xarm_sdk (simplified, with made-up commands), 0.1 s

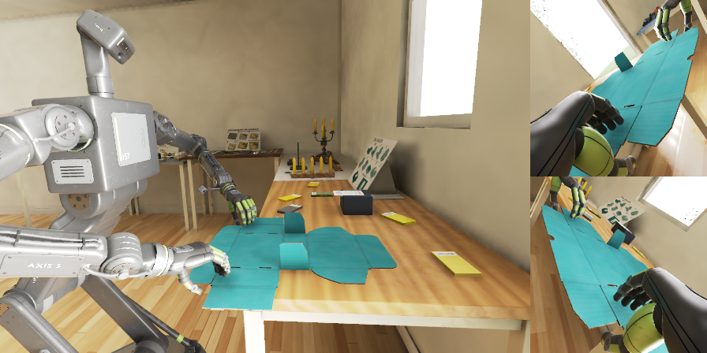R 357 -187 11, 27 33 -90, 58 69 43, 46, tips 15 16 124, 21 78 126, 4 78 125, -12 78 122, -27 80 109. L 364 185 12, 28 -34 -90, -57 69 -44, 47, tips 15 -16 124, 21 -78 126, 4 -78 125, -12 -78 122, -27 -80 109. Base. Camera 571 -756 360, -12 98 -18, 99 11 -4
right.set_servo_cartesian([356.8, -186.9, 11.4, 154.6, -0.4, 140.1])
right.set_gripper_position(411)
right.move_thumb(15.1, 16.4, 124.1)
right.move_index(20.9, 77.6, 125.5)
right.move_middle(4.1, 78.0, 125.4)
right.move_ring(-12.4, 78.5, 121.7)
right.move_little(-27.2, 80.4, 109.4)
left.set_servo_cartesian([363.8, 185.3, 11.7, -153.9, 0.0, -140.3])
left.set_gripper_position(415)
left.move_thumb(14.9, -16.0, 124.3)
left.move_index(20.9, -77.9, 125.5)
left.move_middle(4.1, -77.9, 125.4)
left.move_ring(-12.4, -78.3, 121.7)
left.move_little(-27.2, -80.4, 109.4)
base.move(0.0, 0.0, 0.0)

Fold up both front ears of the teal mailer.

right.set_servo_cartesian([356.6, -186.9, 11.5, 154.7, -0.4, 140.2])
right.set_gripper_position(412)
right.move_thumb(15.5, 16.6, 124.6)
right.move_index(20.9, 77.8, 125.7)
right.move_ring(-12.4, 78.7, 121.7)
right.move_little(-27.1, 80.4, 109.4)
left.set_servo_cartesian([363.3, 186.2, 12.0, -153.9, 0.0, -140.3])
left.set_gripper_position(418)
left.move_thumb(14.7, -15.6, 124.3)
left.move_index(21.0, -78.0, 125.7)
left.move_ring(-12.5, -78.6, 121.6)
left.move_little(-27.1, -80.3, 109.4)
base.move(-0.1, 0.0, 0.0)
